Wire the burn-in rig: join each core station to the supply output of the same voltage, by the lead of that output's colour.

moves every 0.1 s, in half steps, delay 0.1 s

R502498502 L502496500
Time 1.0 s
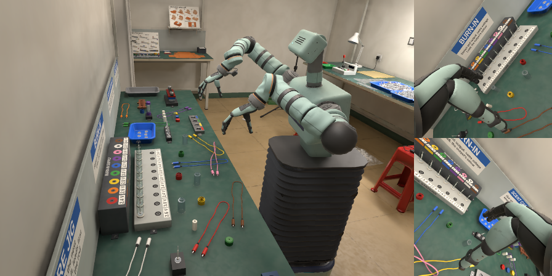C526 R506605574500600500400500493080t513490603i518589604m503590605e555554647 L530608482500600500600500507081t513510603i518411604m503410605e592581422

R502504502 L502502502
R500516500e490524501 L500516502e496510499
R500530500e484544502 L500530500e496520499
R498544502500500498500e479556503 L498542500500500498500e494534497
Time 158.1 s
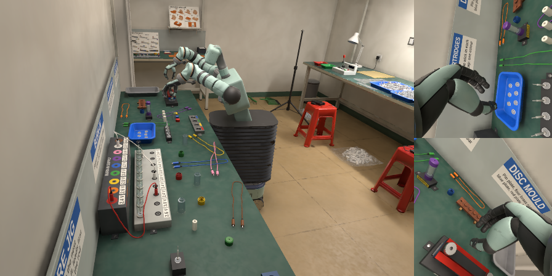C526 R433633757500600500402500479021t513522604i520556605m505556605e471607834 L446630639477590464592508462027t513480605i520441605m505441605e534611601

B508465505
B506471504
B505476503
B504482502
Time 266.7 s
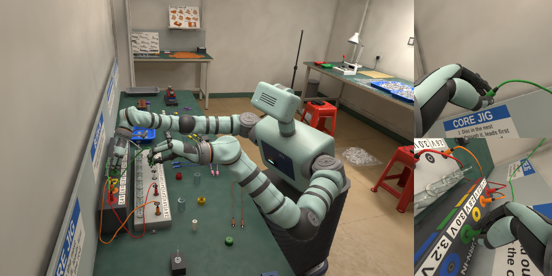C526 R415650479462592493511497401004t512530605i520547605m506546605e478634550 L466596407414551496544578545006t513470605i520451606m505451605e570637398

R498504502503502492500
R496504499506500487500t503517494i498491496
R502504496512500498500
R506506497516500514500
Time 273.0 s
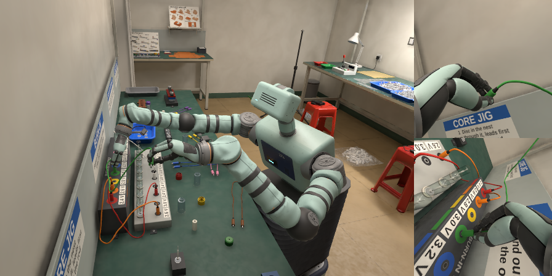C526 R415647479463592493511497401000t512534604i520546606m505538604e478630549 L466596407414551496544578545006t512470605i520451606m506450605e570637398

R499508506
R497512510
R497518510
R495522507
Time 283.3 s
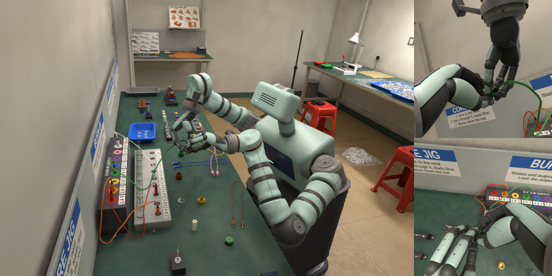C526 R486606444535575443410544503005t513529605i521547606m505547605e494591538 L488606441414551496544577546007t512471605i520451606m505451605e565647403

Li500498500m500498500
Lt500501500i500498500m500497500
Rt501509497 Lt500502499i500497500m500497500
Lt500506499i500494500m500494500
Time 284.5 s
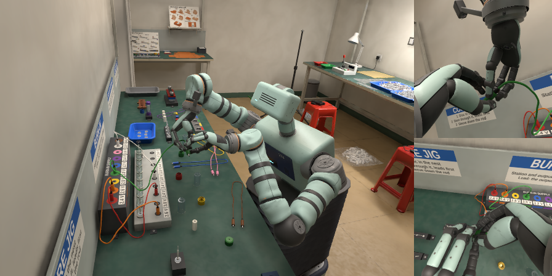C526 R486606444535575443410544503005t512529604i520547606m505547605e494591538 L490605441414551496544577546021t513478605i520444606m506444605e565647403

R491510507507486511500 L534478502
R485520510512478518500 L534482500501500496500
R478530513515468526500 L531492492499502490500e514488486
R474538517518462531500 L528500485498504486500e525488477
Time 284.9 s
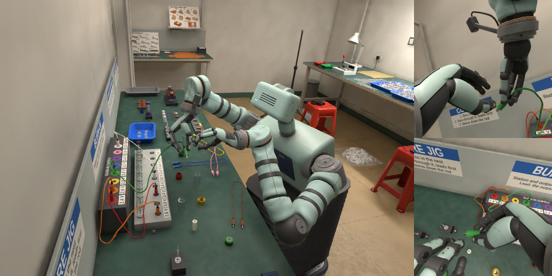C526 R483610445534581453406535494005t512529604i520547606m505547605e492595538 L497602441415553496546576546021t513477605i520444606m506444605e567645401

R472538517520460531500 L523510477499506480500
R474538515520460533500t502511497i498493498m500495498 L524516471497508473500
R474540517520460533500t503512496i498492497 L524520469497508473500
R474540517520460533500t503513496m500494497 L522522471497508473500
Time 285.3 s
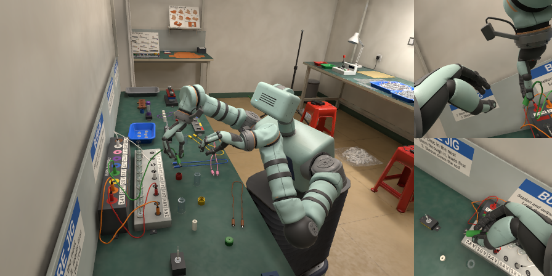C526 R476620449523594475406514468005t512529605i520547606m505547605e488601540 L502606436425566499560568542021t513477605i520444606m506444605e574642395

R474540517520460533500t502510497i499493497m500496498 L522522473496508471500
R473542519522460531500t502509497 L522520471496508471500
R473540519522460531500 L522520471497508473500
R476540517520458533500i498494498e486530514 L522520471497508473500
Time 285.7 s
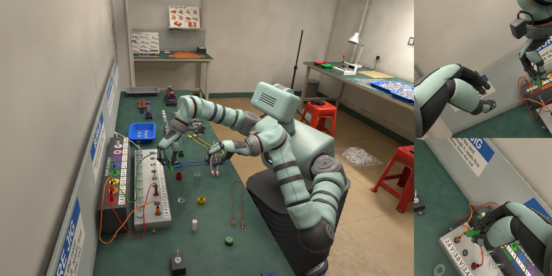C526 R469630454504600495419500442005t513529605i521547605m506547605e484608542 L507612429440580501575555536021t513477605i520444606m506444605e583640391

R476542517520458533500t502510497e486532516 L522520471498508471500
R475542519520460531500 L524520473497508473500
R473544519520462531500 L522522471495508473500
R476546517519464529500 L520522470496506471500
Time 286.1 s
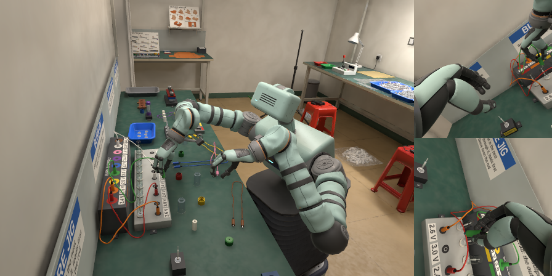C526 R462640457478597508442494419005t513529605i520547606m506547605e481615547 L513618422458591503587539530021t513477605i520444606m506444605e589637388

R484552516515470524500 L522522471496506471500
R488560513510478517500 L522520473497508473500e513498496
R495568507 L522522471497508473500e510500497
R500568502502496502500 L520522470495508473500
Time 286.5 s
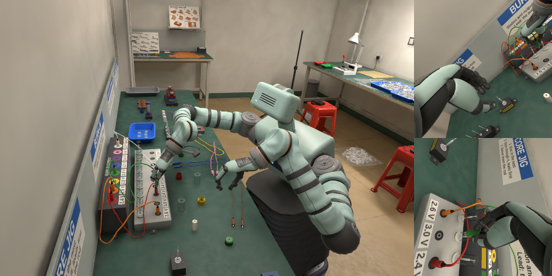C526 R458653460461591511461494408005t513529605i520547606m506547605e479624551 L518624415478598503595520524021t513477605i520444606m506444605e594635387

R502556502 L520520472495508473500
R502544502 L519518476497506477500
R502528502 L514512484498504484500
R502514502 L507506491499502490500
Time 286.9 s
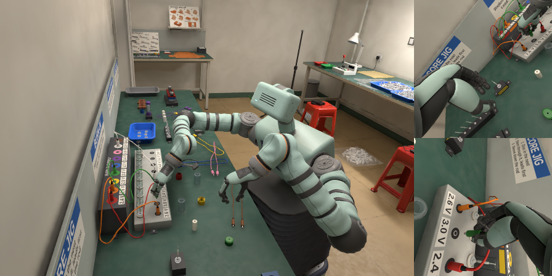C526 R458665460460591511462494408005t513529605i520547606m506547605e478629551 L522629409497600501598503518021t513477605i520444606m506444605e597633386

R502504502 L504502499499502496500
hold
L502496502
hold
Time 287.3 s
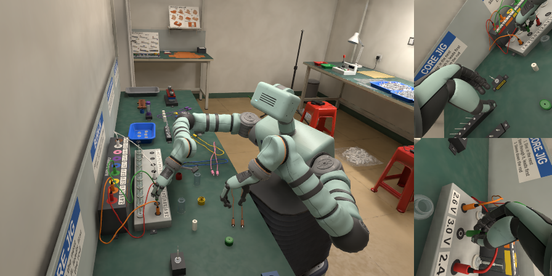C526 R458666460461591511462494408005t513529605i520547606m506547605e478630551 L523630408500600501599500517021t513477605i520444606m506444605e597632386

hold
hold
R500496502
hold
R500496502
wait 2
R502500502502500498500
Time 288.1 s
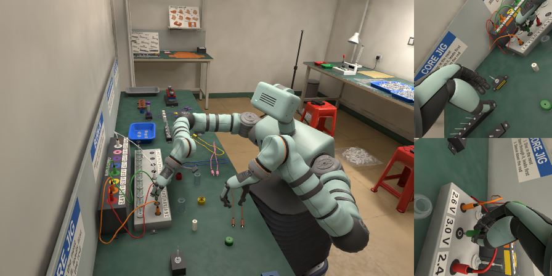C526 R458666460461591511462494408005t513529605i520547606m506547605e478630551 L523630408500600501599500517021t513477605i520444606m506444605e597632386

R504506502502500496500
R504508501
R502508500500500498500
R502506502
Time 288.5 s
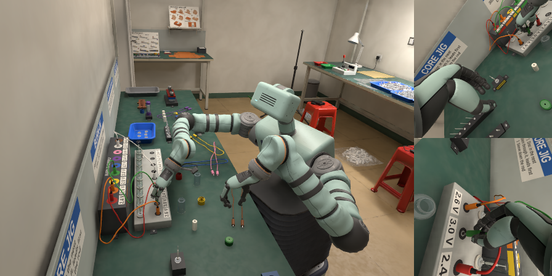C526 R458668460463592512461496408005t513529605i520547606m506547605e478631551 L523630408500600501599500517021t513477605i520444606m506444605e597632386

hold
R502500502
hold
hold
R502498502
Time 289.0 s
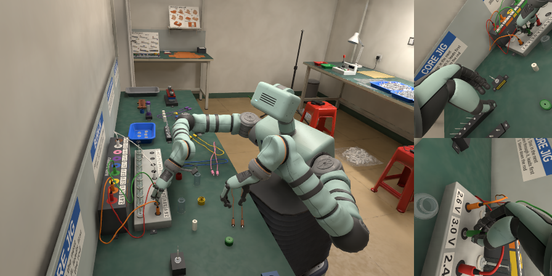C526 R458669460463592512461496408005t513529605i520547606m506546605e478631551 L523630408500600501599500517021t513477605i520444606m506444605e597632386

R502498502500500498500t502511497i498493498
R498500504499500492500
R496500503500500488500
R496502499511502493500t502512496i499492497m499496498
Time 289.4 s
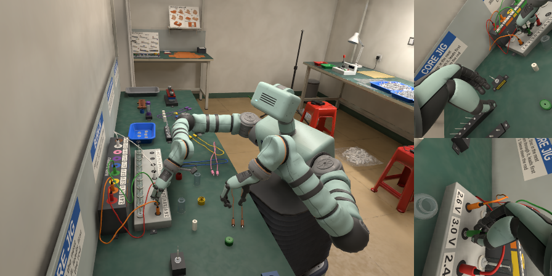C526 R458669460468594512461498408005t513529605i520547606m506546605e478631551 L523630408500600501599500517021t513477605i520444606m506444605e597632386

R503504494520500503500t502514496i498491497m499495498
R508504497510500517500t502515495
R511504505492500527500t502516494i498491496
R506502513478498515500i498490496m500494497
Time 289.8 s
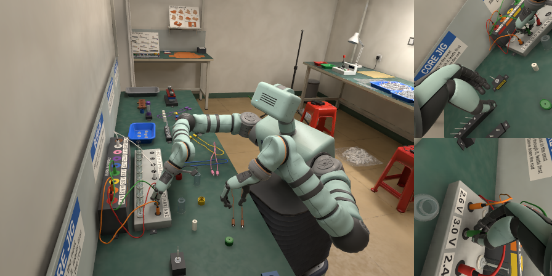C526 R459670460458589517461499408004t512530605i520547606m505546605e479631548 L523630408500600501599500517021t513477605i520444606m506444605e597632386

R496502514472498494500
R491502509489500478500
R490504501508500471500
R495504493522500485500
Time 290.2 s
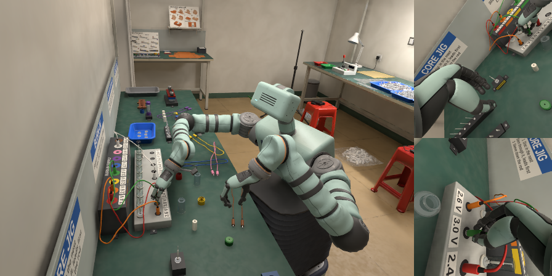C526 R457670461469595509461496408004t512530604i521547606m505546605e478632552 L523630408500600501599500517021t513477605i520444606m506444605e597632386

R501506492526498503500
R504506501509500511500
R503504508490500513500
R503502508489500507500
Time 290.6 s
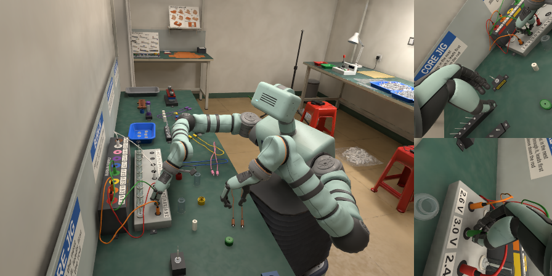C526 R458671460464592515461500408004t512530604i520547606m505546605e478631549 L523630408500600501599500517021t513477605i520444606m506444605e597632386

Rt504515495
R500502502
hold
R499502504498500500500
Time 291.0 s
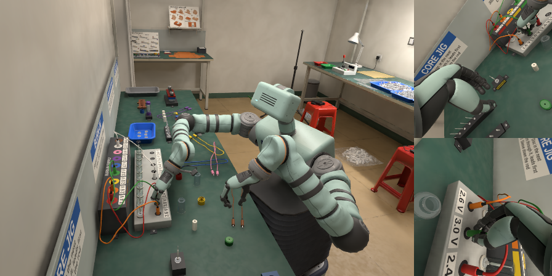C526 R458671460464592514461498408004t513530604i520547606m505546605e478631550 L523630408500600501599500517021t513477605i520444606m506444605e597632386

R497504506497500494500t503516494i497490496
R496504503498500488500
R496504499511500493500i498489496e503492480
R501506496522500505500
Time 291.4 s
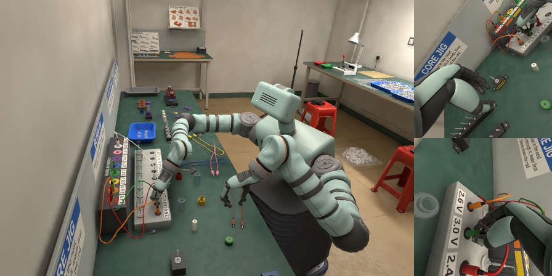C526 R457671460469594515461502408004t513530604i520547606m505546605e478630549 L523630408500600501599500517021t513477605i520444606m506444605e597632386

R506506499512500520500
R509506507492500527500
R504504513478500513500
R498502514473498492500
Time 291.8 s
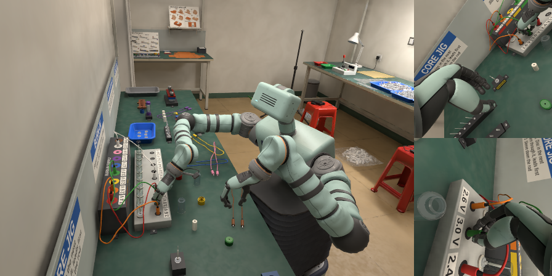C526 R458671460457589513461494408004t512530604i522546606m506546605e478631551 L523630408500600501599500517021t513477605i520444606m506444605e597632386

R493502509487498478500
R490504501508500473500
R495504495522500487500
R501506494528498506500
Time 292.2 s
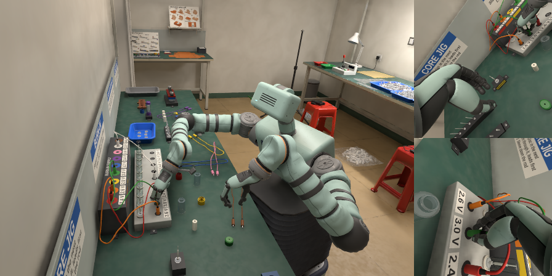C526 R458671460470594514461501408003t513530604i522547606m506546604e478630550 L523630408500600501599500517021t513477605i520444606m506444605e597632386

R506506499513500522500
R507506505494500528500t504516494i496489495m499495498
R505506511478500513500
R498504512474500497500
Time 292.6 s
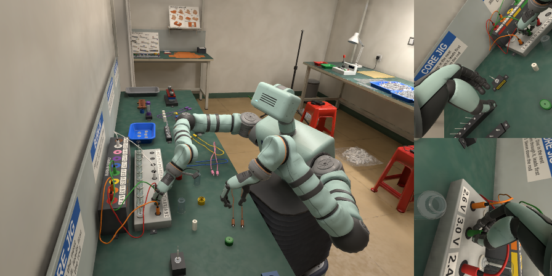C526 R458672460457590512461494408003t512530604i521547606m505546605e478631551 L523630408500600501599500517021t513477605i520444606m506444605e597633386

R497504508491498489500
R496504501511500489500e502490482
R498502498513500494500
R500500500
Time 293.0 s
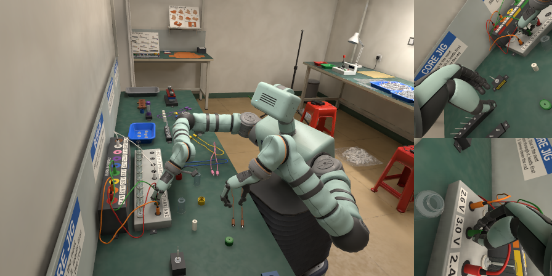C526 R458672460463592513461497408003t512531604i521547606m505546605e478630551 L523630408500600501599500517021t513477605i520444606m506444605e597632386

R500496502
R500492502
hold
hold
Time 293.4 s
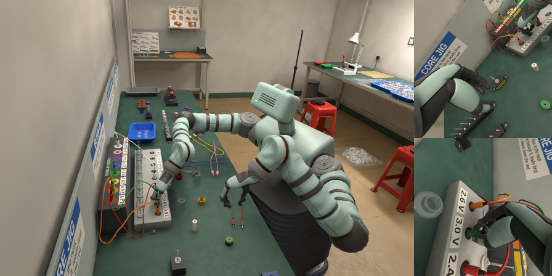C526 R458671460464592513461498408003t513530604i521547606m505546605e478629551 L523630408500600501599500517021t513477605i520444606m506444605e597632386

Rt503512496i497491496m500496498
Rt501504499i499497499m500499499
Rt500499500i500501500m500501500
Rt500499500m500501500
Rt500499500i500501500m500502500
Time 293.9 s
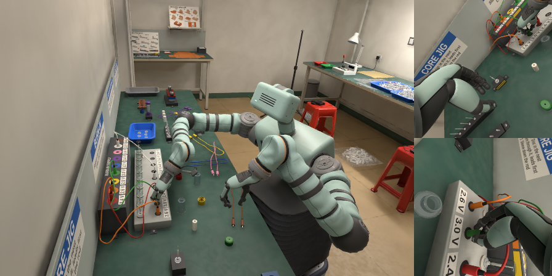C526 R458671460464592513461498408007t513529604i521549606m505547605e478629551 L523630408500600501599500517021t513477605i520444606m506444605e597632386

Rt500498500i500502500m500502500
Rt500494500i500507500m500507500
Rt500491500i499510499m500510500
Rt500494500i499507499
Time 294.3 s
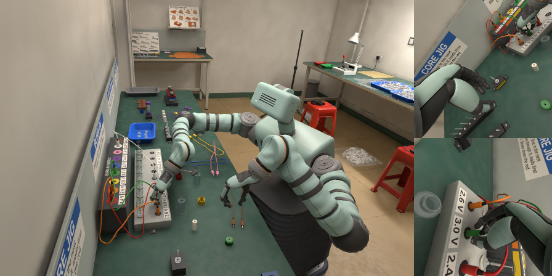C526 R458671460463592513461498408019t513523604i521555606m505554605e478629551 L523630408500600501599500517021t513477605i520444606m506444605e597632386

Rm501505500
hold
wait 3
R502496500
R504492501
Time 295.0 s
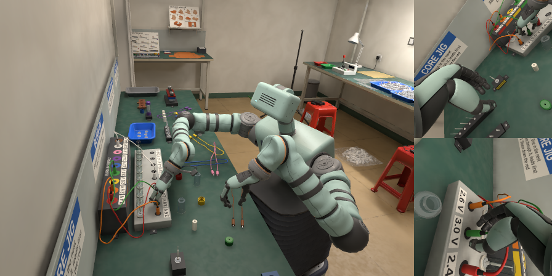C526 R458671460463592513461498408026t513520604i520559605m506559605e478629550 L523630408500600501599500517021t513477605i520444606m506444605e597632386

R506486501
R508474499
R514458498
R526440499
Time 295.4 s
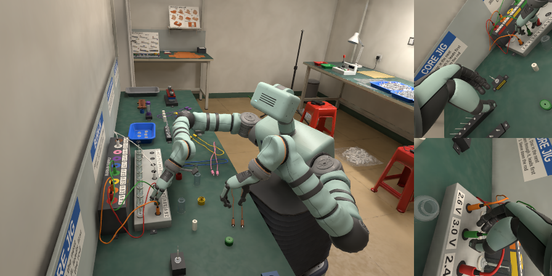C526 R459667459463592513461497408026t513520604i520559605m506559605e479626550 L523630408500600501599500517021t513477605i520444606m506444605e597632386

R534422500
R544408502
R552398505
R554396505
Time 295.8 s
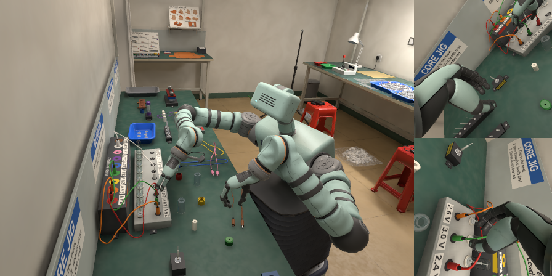C526 R467650459463592513461497408026t513520604i520559605m506559605e481615548 L523630408500600501599500517021t513477605i520444606m506444605e597632386

R550404506
R540426505
R526452503
R512476504
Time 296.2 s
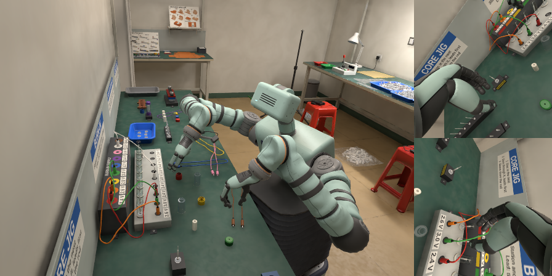C526 R477632460463592513461497408026t513520604i520559605m506559605e484605547 L523630408500600501599500517021t513477605i520444606m506444605e597632386

hold
R500496502
hold
hold
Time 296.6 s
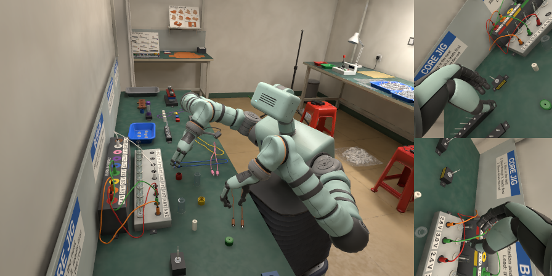C526 R477630460463592513461498408026t513520604i520559605m506559605e485604547 L523630408500600501599500517021t513477605i520444606m506444605e597632386

B498496499
B494490496
B489483492
B484477489
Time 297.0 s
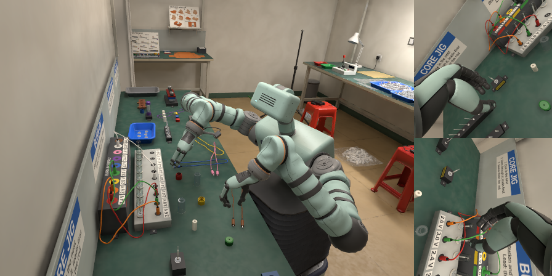C526 R477630464464592514460498408026t513520604i520559605m506559605e485604554 L522630411500600501599500516021t513477605i520444606m506444605e595632391

B479470487
B476464485
B472459482
B469455479
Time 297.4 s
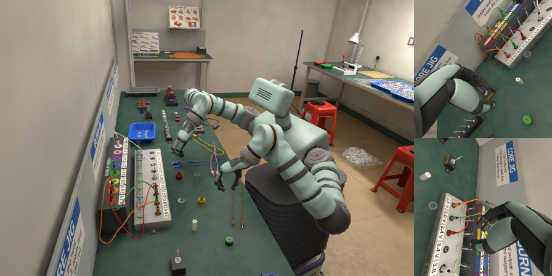C526 R475630488464592515457498410026t513520604i520559605m506559605e487604578 L518630433500600501599500512021t513477605i520444606m506444605e590632411

B467451478
B464448477
B462445475
B461444474
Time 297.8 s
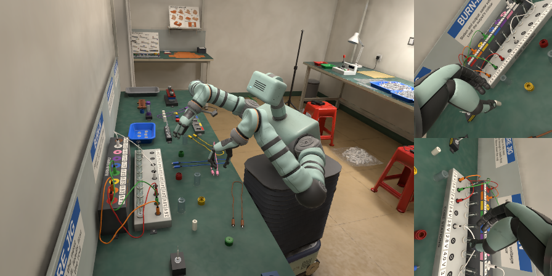C526 R475630524465592517450498413026t513520604i520559605m506559605e493604615 L514630467500600501600500505021t513477605i520444606m506444605e584632440

B461443475
R502498502 B461443475
B461444475
B463447475
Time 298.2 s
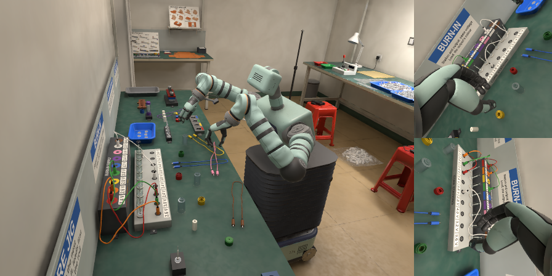C526 R477630566467592520444498417026t513520604i520559605m506559605e503604654 L511630506500600501600500497021t513477605i520444606m506444605e580632473

B465449477
B467452479
B470456481
B474461482
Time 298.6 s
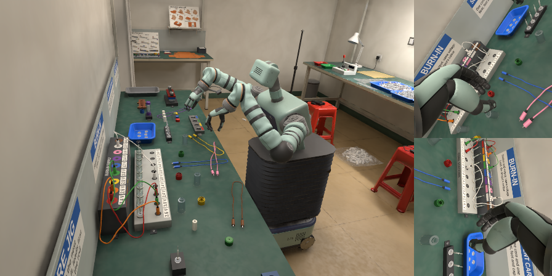C526 R482630603468592522438497421026t513520604i520559605m506559605e513604687 L512630540500600500600500490021t513477605i520444606m506444605e578632502

B478467485
B481473488
B486479490
B490485493
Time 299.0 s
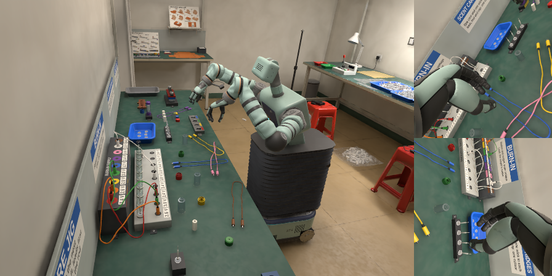C526 R486630626469592523435497424026t513520604i520559605m506559605e520605707 L514630562500600500599500486021t513477605i520444606m506444605e577633519

B495492497
hold
hold
hold
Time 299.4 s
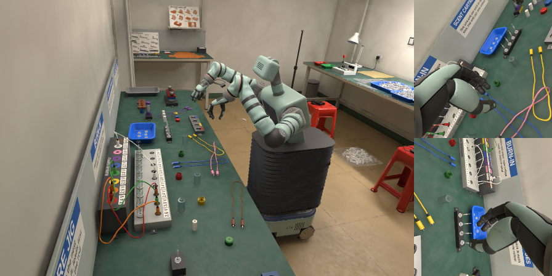C526 R487630630470592524434497425026t513520604i520559605m506559605e522605709 L514630566500600500599500485021t513477605i520444606m506444605e577633521

hold
hold
hold
hold
